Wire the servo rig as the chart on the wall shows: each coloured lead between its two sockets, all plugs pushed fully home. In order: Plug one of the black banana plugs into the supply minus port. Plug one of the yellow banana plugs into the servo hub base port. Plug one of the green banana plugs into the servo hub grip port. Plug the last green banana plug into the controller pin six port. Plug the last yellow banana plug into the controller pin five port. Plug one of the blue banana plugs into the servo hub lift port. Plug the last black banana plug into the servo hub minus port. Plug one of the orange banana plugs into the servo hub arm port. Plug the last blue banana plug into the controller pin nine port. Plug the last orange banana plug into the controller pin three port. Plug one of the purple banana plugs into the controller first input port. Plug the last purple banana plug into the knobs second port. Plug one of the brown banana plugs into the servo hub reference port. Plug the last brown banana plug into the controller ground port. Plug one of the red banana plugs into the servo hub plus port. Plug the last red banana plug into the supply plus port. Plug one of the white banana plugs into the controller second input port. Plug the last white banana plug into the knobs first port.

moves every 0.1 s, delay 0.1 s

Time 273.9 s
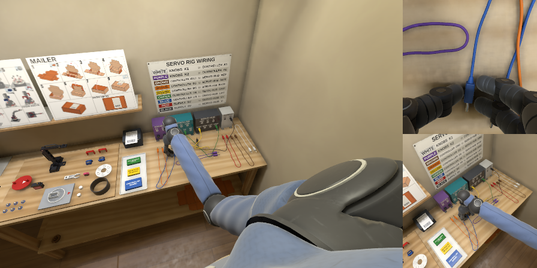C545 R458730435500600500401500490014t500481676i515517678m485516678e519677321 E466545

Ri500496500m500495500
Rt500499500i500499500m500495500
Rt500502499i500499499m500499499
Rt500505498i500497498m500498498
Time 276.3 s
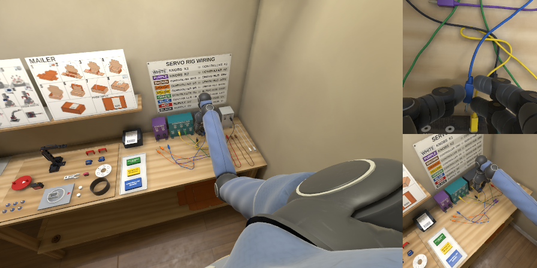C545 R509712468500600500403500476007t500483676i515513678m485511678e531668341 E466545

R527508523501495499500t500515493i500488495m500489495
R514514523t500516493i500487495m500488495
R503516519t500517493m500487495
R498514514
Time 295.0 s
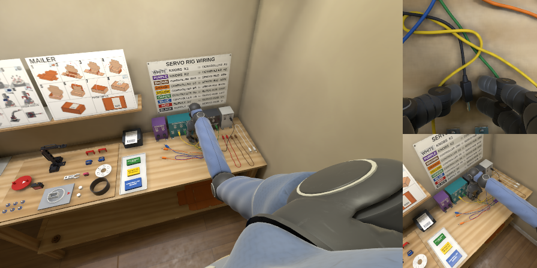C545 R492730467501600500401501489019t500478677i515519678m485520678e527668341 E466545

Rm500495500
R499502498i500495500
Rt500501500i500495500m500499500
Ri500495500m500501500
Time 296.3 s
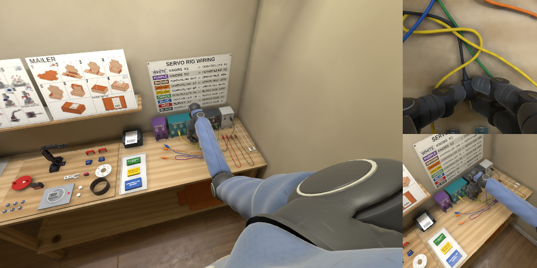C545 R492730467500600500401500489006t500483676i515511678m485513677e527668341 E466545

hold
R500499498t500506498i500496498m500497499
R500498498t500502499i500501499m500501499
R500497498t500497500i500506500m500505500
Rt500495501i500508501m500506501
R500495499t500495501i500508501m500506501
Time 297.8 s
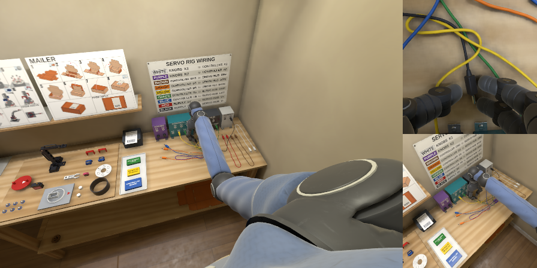C545 R492727466500600500401500488019t500479677i515520678m485520678e527668340 E466545

R500501498500497500500
R500501498500496500500
R499500498500496500500
R499500498501497500500
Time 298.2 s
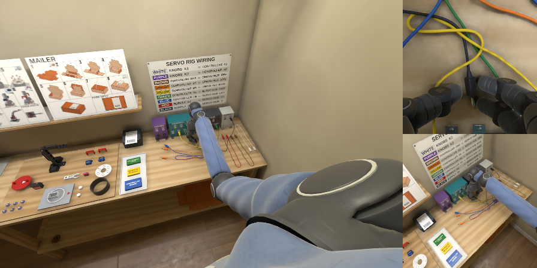C545 R492728466500600500401500483019t500479677i515520678m485520678e526668340 E466545

R500500498501497500500
R500500498500496500500
R500499498500495500500
R500499498500494500500
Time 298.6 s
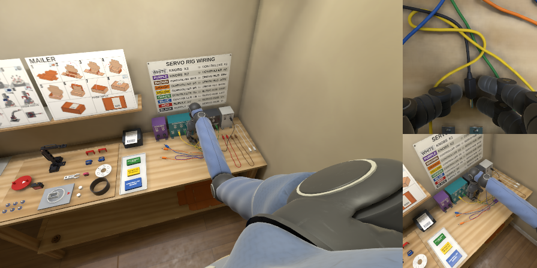C545 R492729466500600500402500478019t500479677i515520678m485520678e527668340 E466545

R500499497500494500500
R500498497500495500500
R500498498500495500500
R500499498500494500500
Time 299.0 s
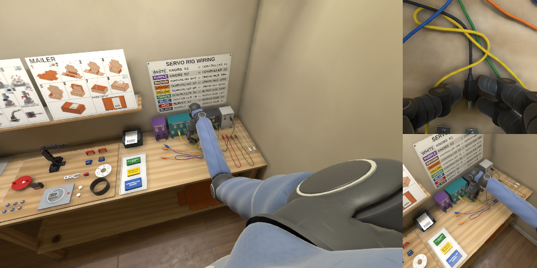C545 R492729465500600500405500470018t500479677i515520678m485520678e526669340 E466545

R500499498500494500500
R500499497500495500500
R499500498500496500500
R499502498501497500500
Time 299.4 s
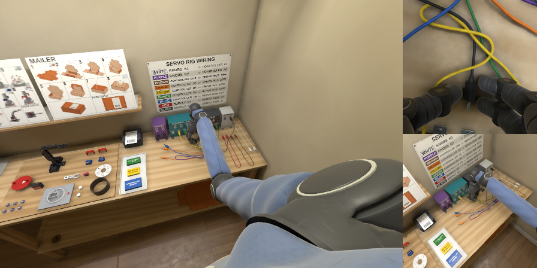C545 R492729465500600500408500462018t500479677i515520678m485519678e526669339 E466545

R500501498
hold
Rt500504500i500496500m500496500
Ri500495500m500495500
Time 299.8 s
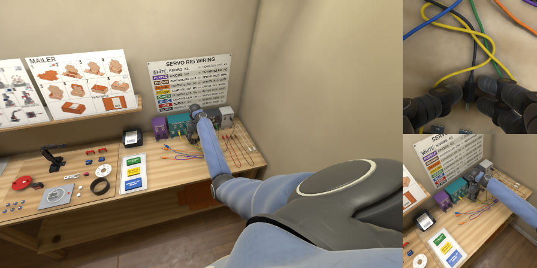C545 R492730465500600501409500459018t500479676i515520678m485519678e527669339 E466545

Rm500495500
Rt500505500i500495500m500495500
Rt500500501i500501500m500495500
Rt500501500i500499500m500499500
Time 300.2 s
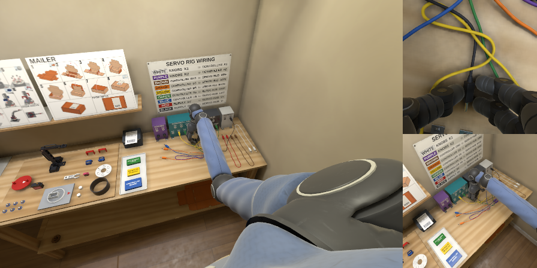C545 R492730465500600501409500459011t500482677i515516678m485514678e527669340 E466545

Rt500505499i500496499m500497499
Rt500508497i500493498m500495498
Rt500510496i500492497m500493497
hold
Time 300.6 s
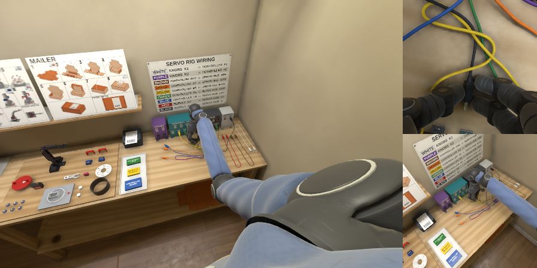C545 R492730465500600501409500459009t500482677i515515678m485513678e527669340 E466545

hold
R500503498498500502500
R500504499498500504500
R499504498
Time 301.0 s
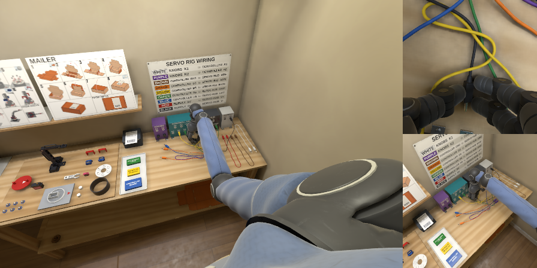C545 R492730465498600499409498459008t500483676i515514678m485513678e526669340 E466545

R499505498499500502500
hold
hold
R498502500501500500500
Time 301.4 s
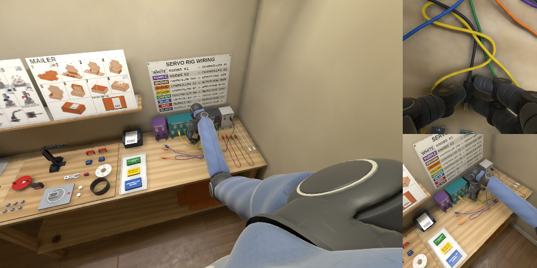C545 R492730466497600499409496459008t500483676i515514678m485513678e525668341 E466545

R497500502503501500500
R497497504504501500500
R498495504504501500500
R499493504504501500500
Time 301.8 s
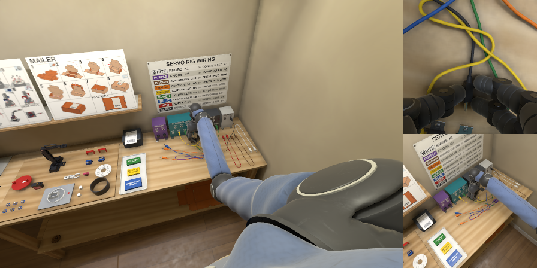C545 R491729467498600503408499460008t500483676i515514678m485513678e526669340 E466545

R500492502504502501500
R500493500504502501500
R500494499505502502500
R500494500505503502500
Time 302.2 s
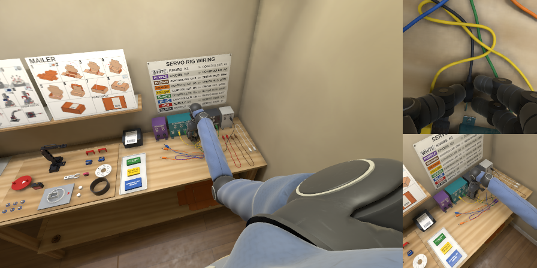C545 R491727468497600509407500462008t500483676i515514678m485513678e528670338 E466545

R500495500504503501500
R500495500504503501500
R501494500505503502500
R501494499505502502500
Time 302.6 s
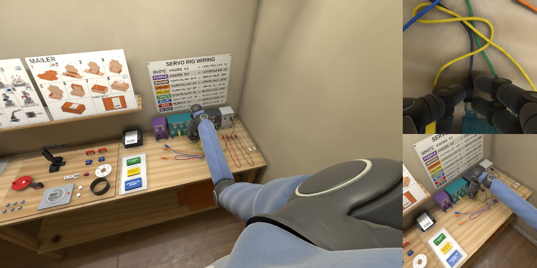C545 R491726469495599515406501467008t500483676i515514678m485513678e529672334 E466545

R500495499505502501500
R500495499504503501500
R500494500504503502500
R500494500505503502500
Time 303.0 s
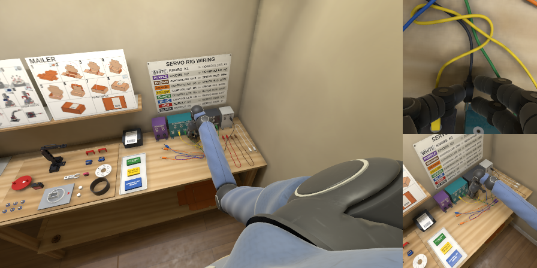C545 R491724470494597522404500470008t500483676i515514678m485513678e531675331 E466545

R501495499504503501500
R501495499504503501500
R501495499504504501500
R502495499503505501500
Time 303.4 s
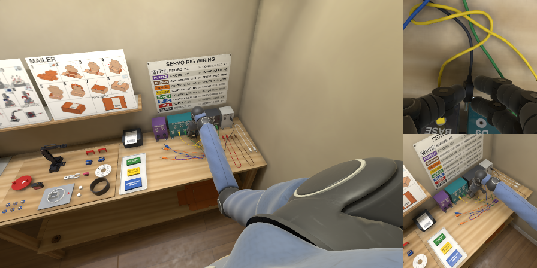C545 R492722470493596528403500475008t500483676i515514678m485513678e533676328 E466545

R504494500502507500500
R504495499501507500500
R504496499501507500500
R504495499501508500500
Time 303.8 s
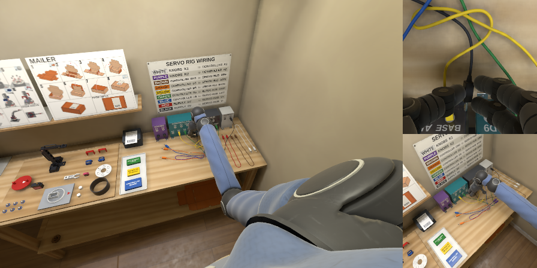C545 R493721470495595531401500485008t500483676i515514678m485513678e537677327 E466545

R504494499501508500500
R504494499501507500500
R504495499501507500500
R504496499501507500500
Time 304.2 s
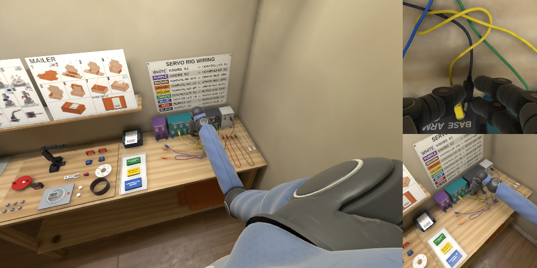C545 R496719470499594533400500497008t500483676i515514678m485513678e540677328 E466545

R505495499501507500500
R505495499501507500500
R504495499501508499500
R504495499501508499500
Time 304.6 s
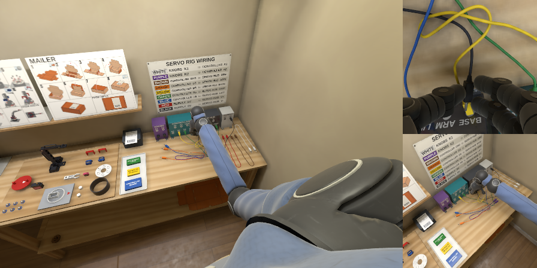C545 R498718471503594534400500508008t500483676i515514678m485513678e544677329 E466545

R504495499501507500500
R504496499500507501500
R504495499501507500500
R504494499501507500500
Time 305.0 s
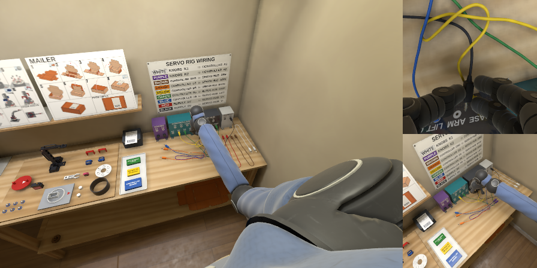C545 R500717471507594535402500519008t500483676i515514678m485513678e547676330 E466545

R504495499501507500500
R504495500501508500500
R505495499500508500500
R507495499500508500500
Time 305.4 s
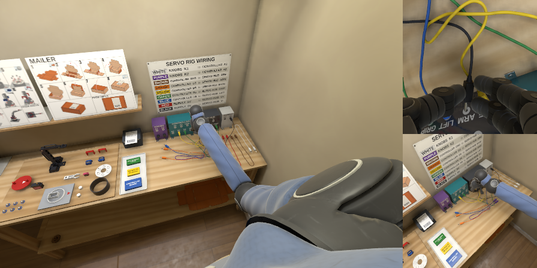C545 R502715471511593535405500531008t500483676i515514678m485513678e551675333 E466545

R508495500500507500500
R509495500499508501500
R510495499498509501500
R511495500498508501500
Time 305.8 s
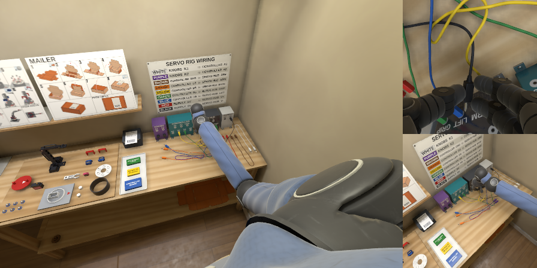C545 R506714471515593532409499542008t500483676i515514678m485513678e553673335 E466545

R512495500497508501500
R512495500497509501500
R510495500498508501500
R506496499
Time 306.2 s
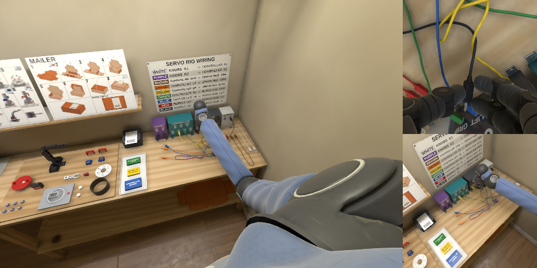C545 R511713472517595527416500554008t500483676i515514678m485512678e553672337 E466545

R502497499500502500500
hold
hold
R500498498
R502498498
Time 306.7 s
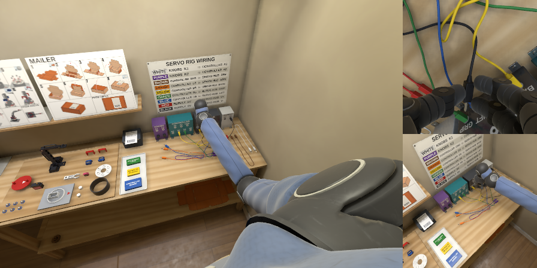C545 R512712472517595526417500556008t500483676i515514678m485512678e554671338 E466545

R507497499499504501500
R510496500498508501500
R511495500498508501500
R513495500498508501500
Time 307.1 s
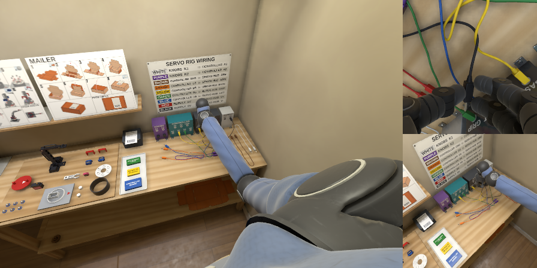C545 R515712472518596523422500562008t500483676i515514678m485512678e554671339 E466545

R516494501498508501500
R518494502498507502500
R522494502497504502500
R525494503497501502500
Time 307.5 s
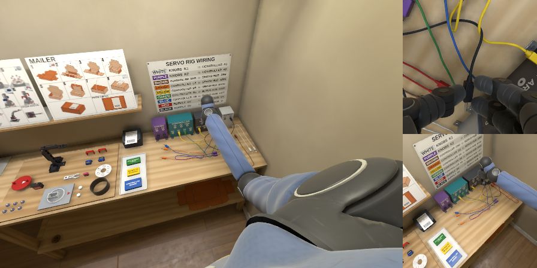C545 R523710473517597518429500571008t500483676i515514678m485512678e555669341 E466545

R526494504498499502500
R525494504498498502500
R525494504498498501500
R522495504498497501500
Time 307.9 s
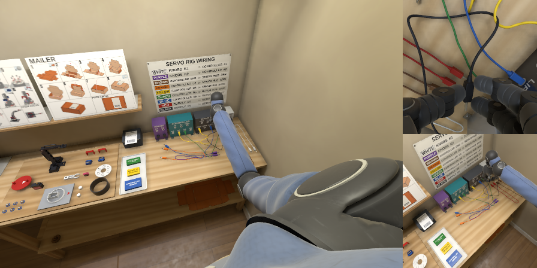C545 R534708475514598514428500569008t500483676i515514678m485512678e555669342 E466545

R513496504498493501500
R503497503498490501500
R498497502498489500500
R496497502498488500500
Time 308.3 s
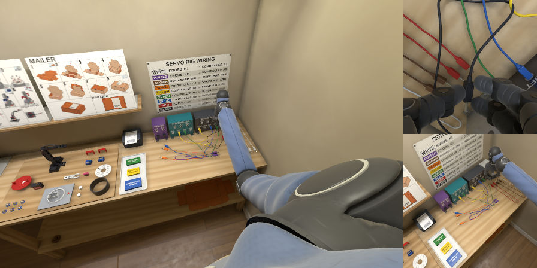C545 R539708477510599512420501561008t500483676i515514678m485512678e553668343 E466545

R495497502499488500500
R494498502499488500500
R494499502498488500500
R494498502498489501500
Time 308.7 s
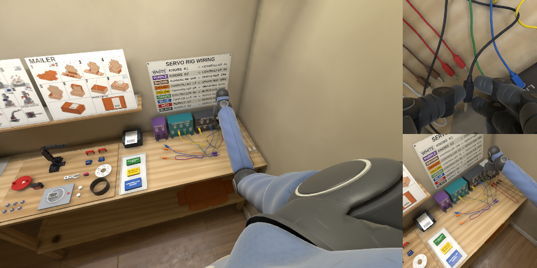C545 R536708479508599511410502544008t500483676i515514678m485512678e550667344 E466545

R495498501498489501500
R495498501498488500500
R495498502499488500500
R495498502499489501500
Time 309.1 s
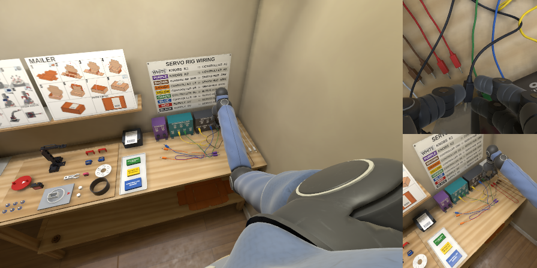C545 R534708480505599509404503527008t500483676i515514678m485512678e546666346 E466545

R494498502498489501500
R494497502498488500500
R494498502498488500500
R494498502498488501500
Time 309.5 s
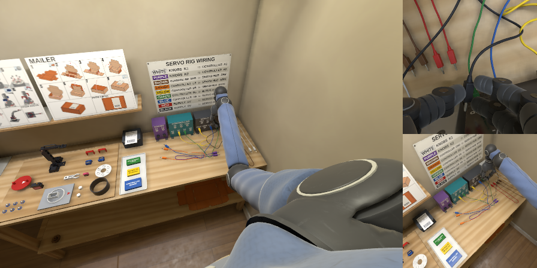C545 R532708481503600506400503510008t500483676i515514678m485512678e543664349 E466545

R494498502499488501500
R494498502499489500500
R495498501498489500500
R495498502498488501500
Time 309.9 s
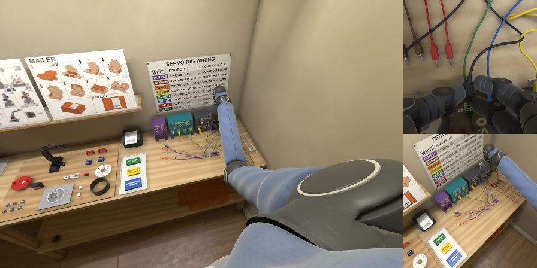C545 R529708483502600504400502491008t500483676i515514678m485512678e540662351 E466545

R494498502498488501500
R494497502498489500500
R495498501499490500500
R497498500499492500500
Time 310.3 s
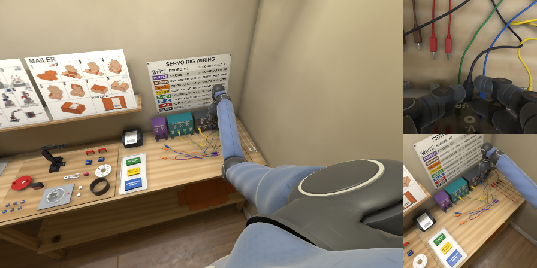C545 R527708484500600501403501474008t500483676i515514678m485512678e538659354 E466545

R498498499
hold
R500497499
hold
